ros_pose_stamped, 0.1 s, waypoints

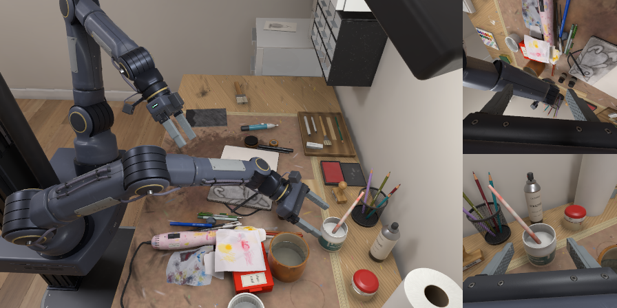R 792 -107 94, 83 -32 -45, -36 -93 -1, 89. L 421 -9 291, 55 -45 -70, 10 87 -48, 89. Camera 568 -639 830, -3 73 -68, 100 4 0
right_pose: {position: {x: 0.7919, y: -0.1074, z: 0.0945}, orientation: {x: 0.836, y: -0.159, z: 0.516, w: 0.095}}
right_gripper: {position: 0.0891}
left_pose: {position: {x: 0.4215, y: -0.0094, z: 0.2912}, orientation: {x: -0.026, y: 0.923, z: -0.250, w: 0.293}}
left_gripper: {position: 0.0891}

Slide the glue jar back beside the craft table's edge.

right_pose: {position: {x: 0.7270, y: -0.0808, z: 0.1480}, orientation: {x: 0.871, y: -0.143, z: 0.463, w: 0.073}}
left_pose: {position: {x: 0.4217, y: -0.0096, z: 0.2910}, orientation: {x: -0.031, y: 0.923, z: -0.248, w: 0.294}}
